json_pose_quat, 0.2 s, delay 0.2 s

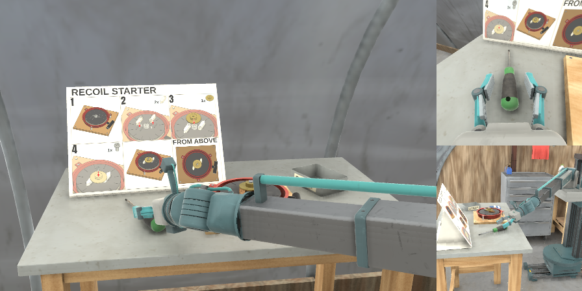R 803 709 904, 85 39 -35, 41 -91 0, 60. Camera -147 705 1341, 95 -14 -29, -15 -99 1
{"arm": {"position": [0.803, 0.709, 0.904], "rotation": [0.120, -0.804, -0.174, -0.556], "gripper": 0.060}}

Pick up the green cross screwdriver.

{"arm": {"position": [0.803, 0.710, 0.880], "rotation": [0.120, -0.804, -0.174, -0.555]}}
